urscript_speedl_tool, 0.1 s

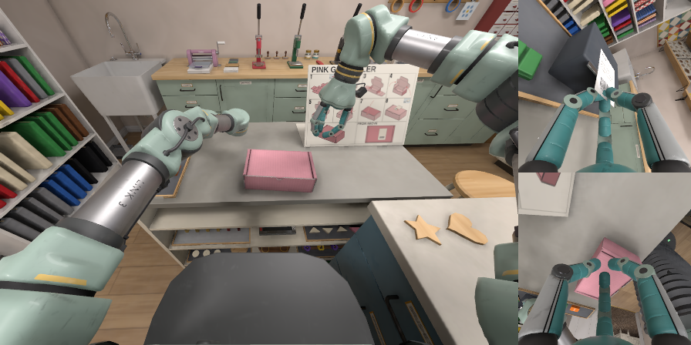R 191 289 465, -15 99 1, -7 0 -100, 14, tips 0 -15 147, 13 7 147, -13 7 146. L -280 360 648, -86 24 45, -26 -97 3, 0, tips 0 10 147, 5 -3 146, -7 -4 146. Base. Head 0 45. Camera 1298, 0 71 70, 100 0 0

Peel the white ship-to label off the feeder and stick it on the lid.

speedl(in_tool([0.000, 0.000, 0.000, 0.00, 0.00, 0.00]), a=5) # right
rq_move(230) # right
set_thumb([0.000, 0.000, 0.000]) # right
set_index([0.000, 0.000, 0.000]) # right
set_middle([0.000, 0.000, 0.000]) # right
speedl(in_tool([0.000, 0.000, 0.000, 0.00, 0.00, 0.00]), a=5) # left
rq_move(240) # left
set_thumb([0.000, 0.000, 0.000]) # left
set_index([-0.013, 0.007, -0.009]) # left
set_middle([0.009, 0.008, -0.007]) # left
set_base([0.000, 0.000, 0.00])
set_head([0.00, 0.00])
